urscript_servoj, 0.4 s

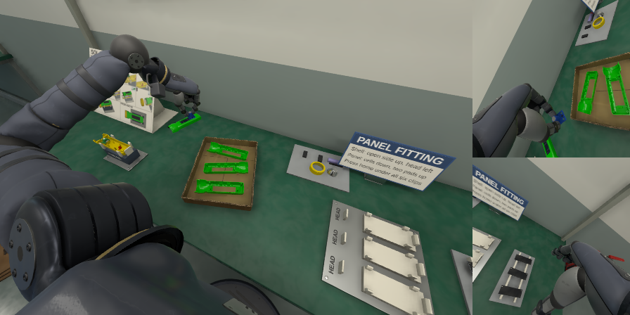R joints 35 108 -17 116 99 -66 21, 426 -442 295, 0 0 -100, 100 0 0, 96, tips 15 -12 123, 21 106 124, 4 106 125, -13 107 122, -28 104 102. L joints 137 104 -115 118 84 -75 -9, 421 468 215, 8 19 -98, -93 37 -1, 1, tips 15 -35 124, 16 -58 125, 7 -45 63, -10 -43 56, -22 -41 51. Torso joints 636. Base. Head 37 48. Camera 113 47 546, 53 40 -74, 60 -80 0
servoj([0.6163, 1.8894, -0.3017, 2.0172, 1.7362, -1.1434, 0.3669]) # right
rq_move(0) # right
set_thumb([0.015, -0.012, 0.123]) # right
set_index([0.021, 0.106, 0.124]) # right
set_middle([0.004, 0.106, 0.125]) # right
set_ring([-0.013, 0.107, 0.122]) # right
set_little([-0.028, 0.104, 0.102]) # right
servoj([2.3828, 1.8067, -2.0050, 2.0650, 1.4702, -1.3022, -0.1572]) # left
rq_move(252) # left
set_thumb([0.015, -0.035, 0.124]) # left
set_index([0.016, -0.058, 0.125]) # left
set_middle([0.007, -0.045, 0.063]) # left
set_ring([-0.010, -0.043, 0.056]) # left
set_little([-0.022, -0.041, 0.051]) # left
set_torso([0.636])
set_base([0.000, 0.000, 0.0000])
set_head([0.6441, 0.8388])

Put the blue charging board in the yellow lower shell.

servoj([0.6146, 1.8889, -0.2968, 2.0162, 1.7361, -1.1460, 0.3671]) # right
servoj([2.3712, 2.0483, -1.8826, 2.0514, 1.3719, -1.4247, -0.2472]) # left
rq_move(255) # left
set_thumb([0.016, -0.044, 0.121]) # left
set_index([0.018, -0.049, 0.122]) # left
set_ring([-0.011, -0.043, 0.055]) # left
set_torso([0.635])
